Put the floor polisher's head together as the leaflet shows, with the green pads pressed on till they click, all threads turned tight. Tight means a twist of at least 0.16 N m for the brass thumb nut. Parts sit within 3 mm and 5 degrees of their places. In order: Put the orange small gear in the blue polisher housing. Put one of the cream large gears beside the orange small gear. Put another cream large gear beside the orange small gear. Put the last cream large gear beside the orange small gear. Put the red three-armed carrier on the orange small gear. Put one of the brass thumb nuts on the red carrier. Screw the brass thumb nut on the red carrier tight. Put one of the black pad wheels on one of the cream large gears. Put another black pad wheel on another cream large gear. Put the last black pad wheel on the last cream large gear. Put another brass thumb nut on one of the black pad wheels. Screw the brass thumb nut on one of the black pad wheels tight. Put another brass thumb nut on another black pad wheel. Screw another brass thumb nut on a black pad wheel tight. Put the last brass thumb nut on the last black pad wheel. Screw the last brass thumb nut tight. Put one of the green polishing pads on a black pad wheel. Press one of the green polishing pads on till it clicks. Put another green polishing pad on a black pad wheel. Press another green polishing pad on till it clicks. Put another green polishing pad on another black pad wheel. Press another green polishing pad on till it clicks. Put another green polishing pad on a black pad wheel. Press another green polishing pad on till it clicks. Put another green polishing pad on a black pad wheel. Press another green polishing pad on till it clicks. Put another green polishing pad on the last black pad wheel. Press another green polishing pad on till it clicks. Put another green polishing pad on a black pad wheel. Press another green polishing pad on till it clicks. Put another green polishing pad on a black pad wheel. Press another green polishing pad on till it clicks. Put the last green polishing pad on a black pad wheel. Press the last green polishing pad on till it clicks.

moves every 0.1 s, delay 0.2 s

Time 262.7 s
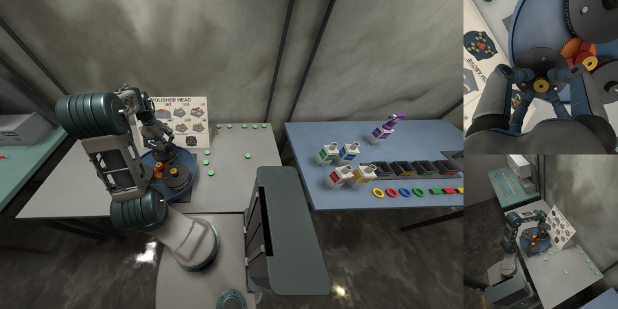C552 R412649380500600500420500439041t500470657i530500657m500530657r470500657e428552317 E410552

R500500500501444500500t500505500m500496500r504500500
R500500500501464500500t500505500i496500500m500496500r504500500
R500500500500486500500t500505500i496500500m500496500r504500500
Rt500505500m500496500r504500500
Rt500502500i496500500m500496500r504500500
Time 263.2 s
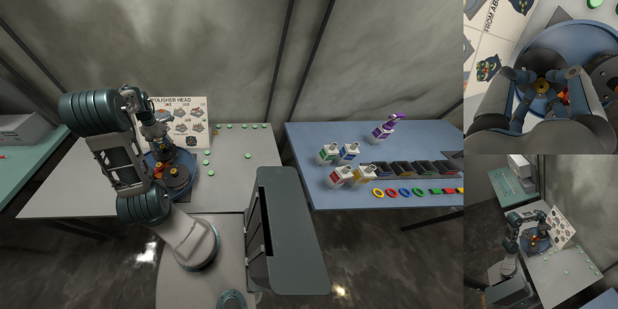C552 R412649380500600500485500401028t500478657i525500657m500525657r476500657e429552318 E410552

R500500500500505500500t500499500i496500500m500501500r504500500
R500500500500525500500t500502500i499500500m500499500r501500500
R500500500500548500500t500511495i487500494m500485493r514500493
R500500500500559500500t500520490i474500485m500472485r526500485
R499500499500561500500t500525485i465500477m500464477r535500477e493504496
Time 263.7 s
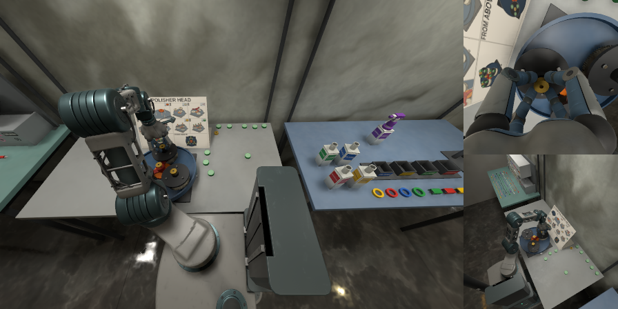C552 R412649380500600500452500413025t500480658i523500657m500524658r478500657e428552318 E410552

R499500500500561500500i466500478r533500478
R499500500500561500500t500523486i467500478
R499499500500560500500
R499499500500560500500
R499499500500561500500
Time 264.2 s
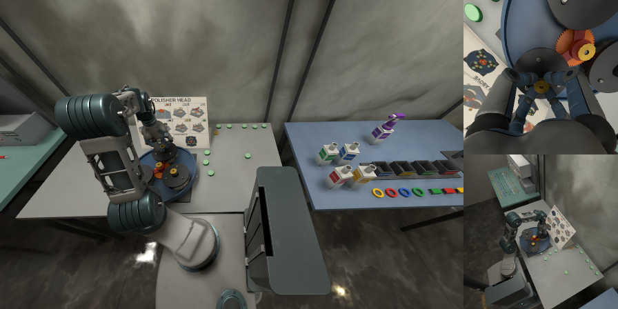C552 R412650380500600500400500506022t500481657i521500657m500522657r480500656e426554316 E410552

R498499501500561500500
R498499501500561499500
R499499501500561500500
R499499502500561500500
R499499502500561500500
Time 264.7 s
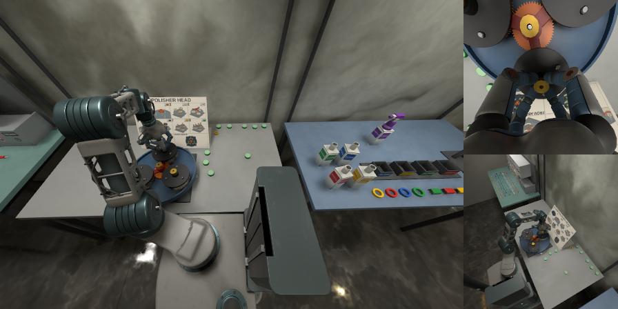C552 R412650380500600500462501592022t500481657i521500656m500522657r480500656e425555316 E410552

R499499502501561500500
R499499502501560500500
R500499502500561500500
R500499502500561500500
R500499502500561500500
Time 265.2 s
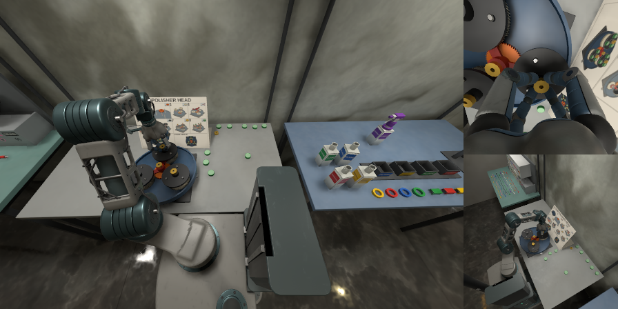C552 R412650380500600499566500575022t500481657i521500656m500522657r480500656e425556315 E410552

R500499502501561500500
R501499502501561500500
R501499501500561500500t500517491i474500485m500473485r526500485
R501499501500561500500t500506497i491500496m500490496r509500496
R501499501500553500500t500499500i501500500m500501500r499500500
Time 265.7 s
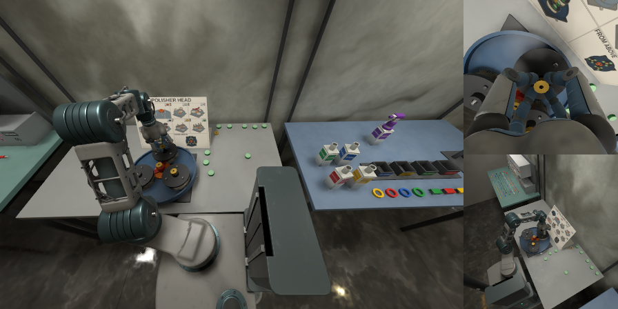C552 R412650380500600500596500473022t500481657i521500656m500522657r480500657e424557315 E410552

R501499500500511500500t500497500i503500500m500503500r497500500
R501500500500466500500t500496500i505500500m500505500r496500500
R500500500500444500500t500492500i508500500m500508500r493500500
R500500500500439500500t500491500i506500501m500505500r492500500e499501499
R500500500500439500500t500494500r495500500
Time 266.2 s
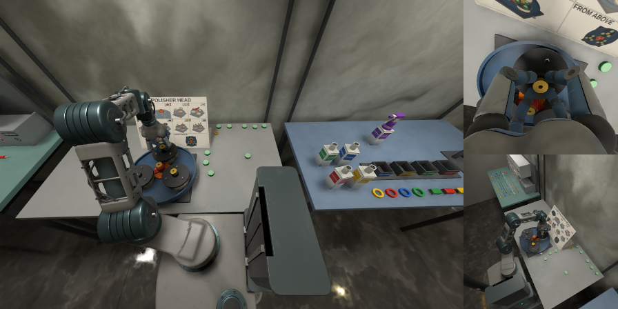C552 R412650380500600500597500475034t500475657i526500657m500527657r474500657e424556315 E410552

R500500500500439500500t500499500r499500500
R500500500500439500500
R500500500500439501500
R500500500500439501500
R500500500500439500500
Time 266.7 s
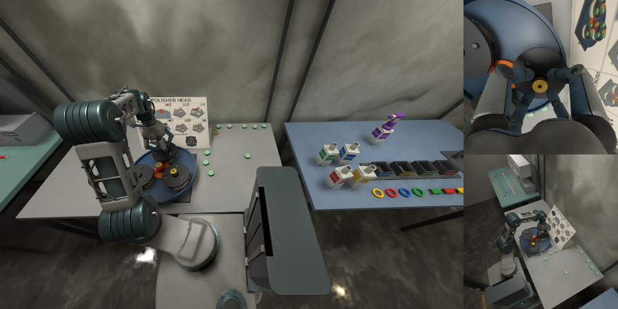C552 R412650380500600500564500577041t500470657i530500658m500530657r470500657e424556315 E410552

R500500500500439500500
R500500499500440500500
R500499500500440500500
R500500500500439500500
R500500500500439500500
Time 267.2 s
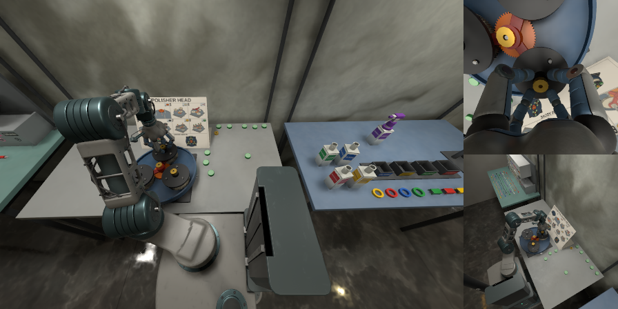C552 R412650380500600500459500591041t500470657i530500658m500530657r470500657e425555316 E410552

R500500500500439500500
R500500500500439500500
R500500500500439500500
R500500500500440500500
R500500500500440500500e500500500
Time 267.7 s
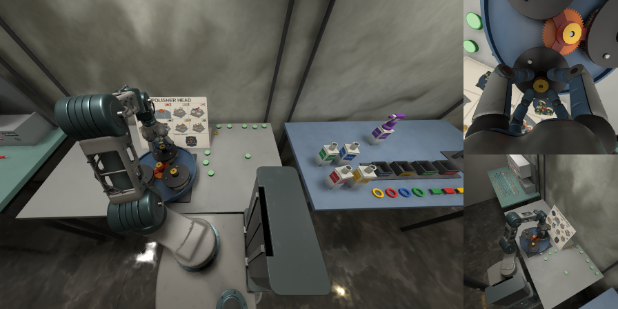C552 R412650380500600500400500502041t500470657i530500658m500530657r470500657e427553317 E410552

R500499500500439500500
R500499500500439500500t500504500i495500500m500496500r504500500
R500500500500439500500
R500500500500443500500t500504500i495500500m500496500r504500500
R500500500500464500500t500504500i495500500m500496500r504500500
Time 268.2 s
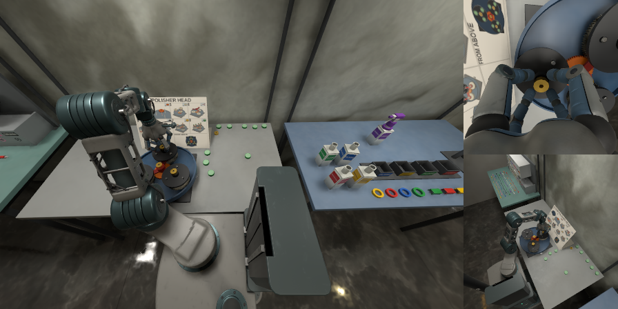C552 R412650380500600500454500411036t500473657i527500658m500528657r473500657e427552317 E410552

Rt500504500i495500500m500496500r504500500
R500500500500498500500t500504500i495500500m500496500r504500500
Rt500504500i499500500m500500501r504500500
Rt500504500m500501500r499500500
R500500500500505501500t500505498i489500495m500490496r508500496
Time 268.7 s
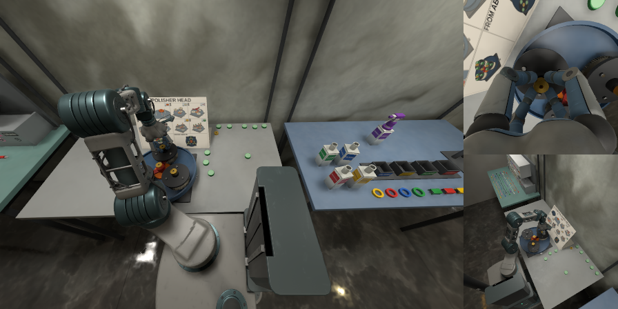C552 R412650380500600500485500401027t500478657i523500658m500524658r477500658e428552318 E410552

R500500499500525500500t500513493i475500487m500476488r521500489
R500500499500547500500t500516491i471500484m500472485r526500486
R499500500500559500500t500516490i471500483m500472484r527500485
R499500500500561500500t500518489i468500480m500470481r529500482
R499500500500561500500t500520488i465500478m500467479r532500480
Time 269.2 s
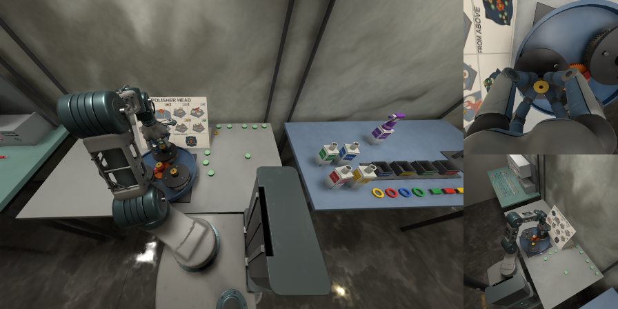C552 R412650380500600500433500425023t500480656i521500657m500522657r479500657e427553317 E410552

R499499500500561499500t500521488i464500476m500466477r533500478
R499499500500561499500m500466478
R499499501500561500500
R499499501501561500500
R499499501501561500500
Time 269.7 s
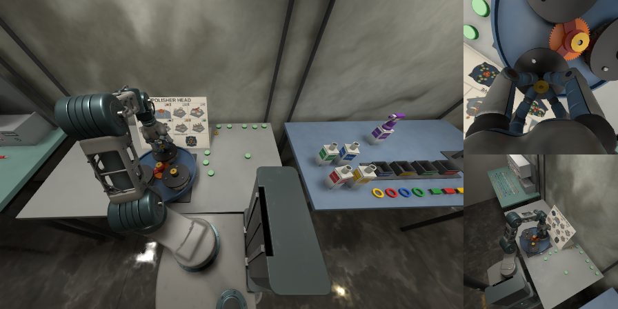C552 R412650380500600500404500528022t500480656i521500657m500522657r479500656e426554317 E410552

R499499501500561500500
R499499501500560500500
R499499502500560500500
R499499502500561500500
R500499502500561500500
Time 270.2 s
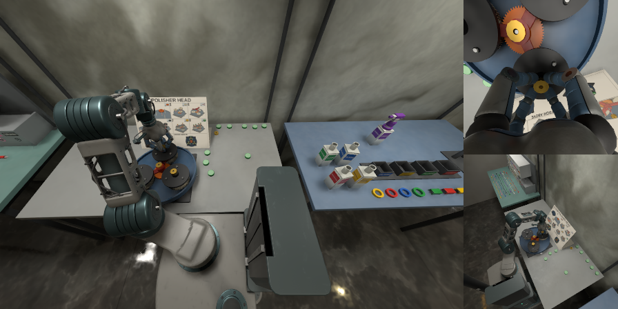C552 R412650380500600500483500598022t500480656i521500657m500522657r479500656e425555316 E410552

R500499502500561499500
R500499502500561499500
R500499502500561500500
R500499501501561500500
R500499501501561500500
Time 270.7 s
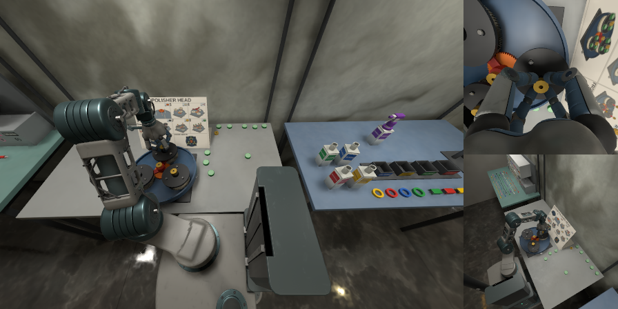C552 R412650380500600499581500558022t500480656i520500657m500522657r479500656e425556316 E410552

R501499501500561500500
R501499501500561500500t500516492i472500484m500473485r526500485e498505498
R501499501500562500500t500506498i490500496m500490496r509500496
R501499500500554500500t500499500i501500500m500501500r499500500
R500500500500512500500t500497500i503500500m500503500r497500500
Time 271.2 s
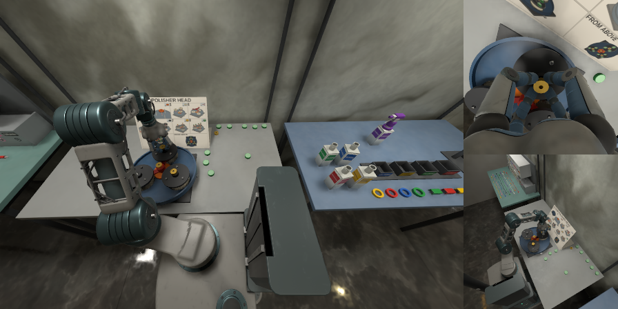C552 R412650380500600500588500452023t500480656i521500658m500522657r479500657e424558315 E410552

R500500500500467500500t500495499i505500499m500505499r496500499
R500500500500444500500t500492500i509500500m500507500r493500500
R500500500500440500500t500493501i507500500m500505500r493500500
R500500500500440500500t500496501i504500500r496500501
R500500500500441500500
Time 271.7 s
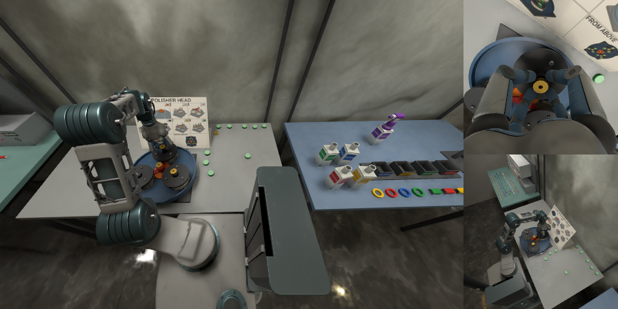C552 R412650380500600500600500496039t500471657i529500658m500529657r471500657e424557315 E410552

R500500500500441500500
R500500500500440500500
R500500500500440500500
R500500500499441500500
R500500500499441500500
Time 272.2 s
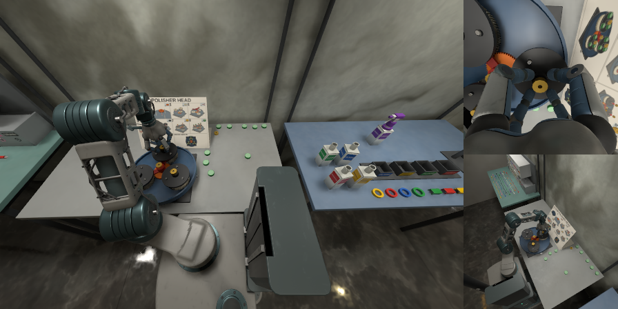C552 R412650380500600500549499587041t500470657i530500657m500530657r470500657e424556315 E410552

R500500500500440500500
R500500500500440501500
R500500499500441500500e500500500
R500500500500441500500
R499499499500440500500
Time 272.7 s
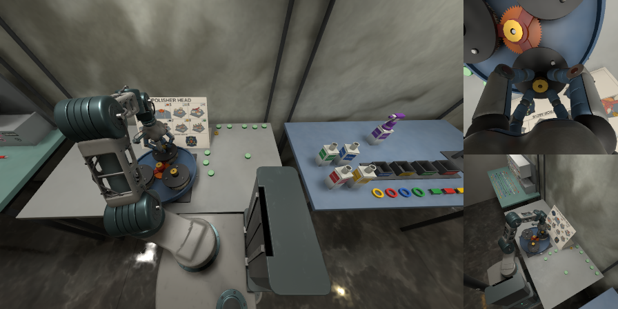C552 R412650380500600500445500584041t500470657i530500657m500530657r470500657e425555316 E410552

R500499500500440500500
R501500500500441500500
R500500500500441500500
R500500500500441500500
R500500500500440500500
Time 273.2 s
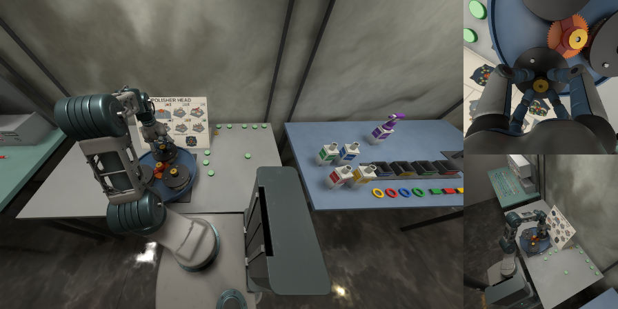C552 R412650380500600500401500489041t500470657i530500657m500530657r470500657e426553317 E410552

R500500500500440500500t500504500i495500500m500496500r505500500
R500500500500441500500
R500500500500445500500t500504500m500496500r505500500
R500500500500465500500t500504500i495500500m500496500r505500500
R500500500500487500500t500504500i495500500m500496500r505500500
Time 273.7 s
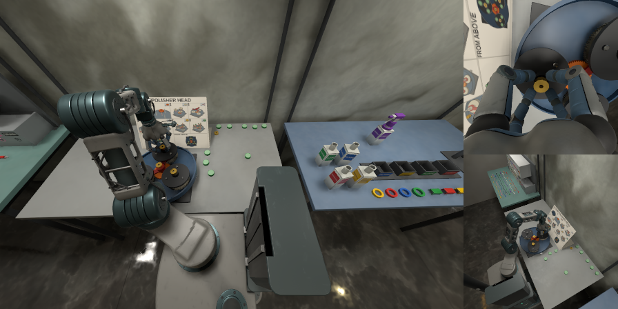C552 R412650380500600500462500407033t500474657i526500657m500527657r474500657e428552318 E410552

Rt500504500i495500500m500496500r505500500
Rt500504500i500500499m500496500r505500500
R500500500500504500500t500499500i498500499m500499500r501500499
R500500500500525500500t500508496i484500493m500486494r515500493e496503496
R500500500500547500500t500515492i473500487m500475487r525500486
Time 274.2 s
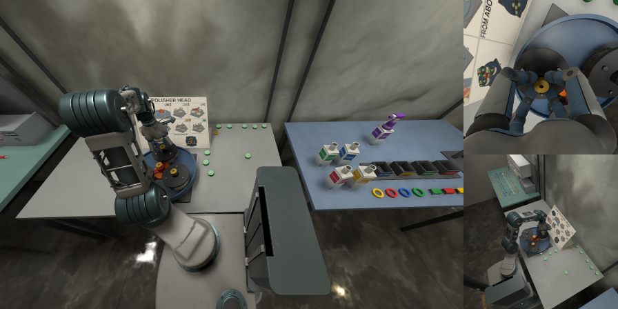C552 R412650380500600500472500404027t500478658i524500658m500524658r478500658e428552318 E410552

R500500500501558500500t500517491i471500484m500472484r528500483
R500499500500559500500t500519490i469500481m500470482r531500481
R500499500500560500500t500520488i466500478m500468479r533500478
R500499500500560500500t500521488i465500477m500466478r535500477
R499499500500560500500
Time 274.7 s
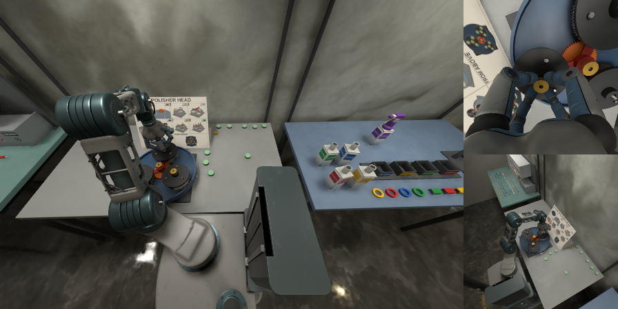C552 R412650380500600500404500471023t500480656i521500657m500521657r480500657e426553317 E410552

R499499500500560499500
R499499500500560499500
R499499501500560500500
R499499501500560500500
R499499501500560500500
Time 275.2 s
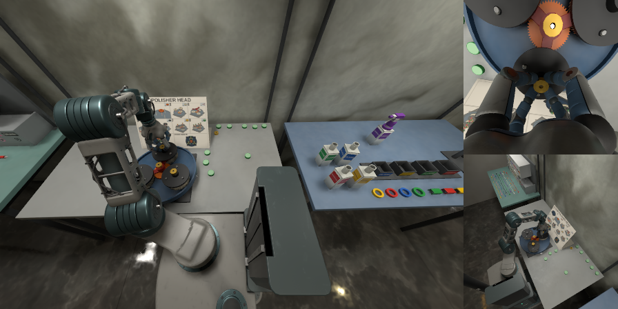C552 R412650380500600500431500572022t500480656i521500657m500521657r480500657e425554316 E410552

R499499501500560500500
R499499501500560500500
R499499501500560500500
R499499501501560500500
R499499501500560500500
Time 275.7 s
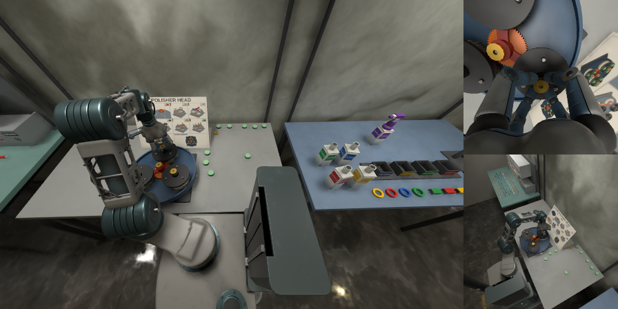C552 R412650380500600499534501594022t500480656i521500657m500521657r480500657e425555316 E410552

R500499502500560500500
R500499502500560500500
R500498501500560500500
R500498501500560500500
R500499502500557500500
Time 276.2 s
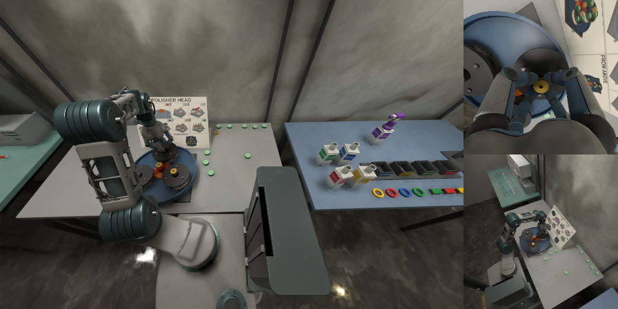C552 R412650380500600500599500513023t500480656i522500657m500522657r480500657e424556315 E410552

R501499501500537500500t500519489m500465476r535500476
hold
R501499501500505500500
R502499500
hold
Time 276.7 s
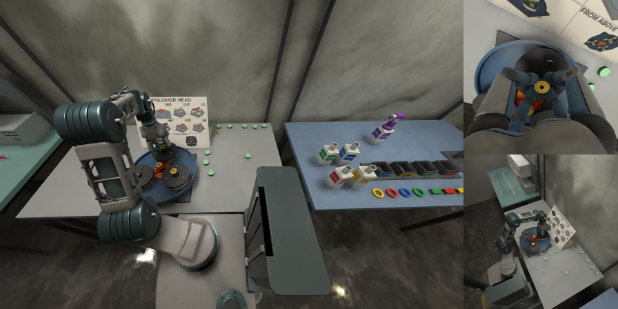C552 R412650380500600500592500461023t500481655i521500657m500524658r480500657e424557315 E410552

Rt500514493i473500484m500471483r527500483
Rt500505498i490500496m500490496r510500496
Rt500499500i501500500m500501500r499500500
Rt500497500i503500500m500503500r497500500
R502500500500501500500t500495500i505500500m500505500r496500500
Rt500490500i509500499m500507499r491500499
Rt500489501i508500500m500505500r490500499
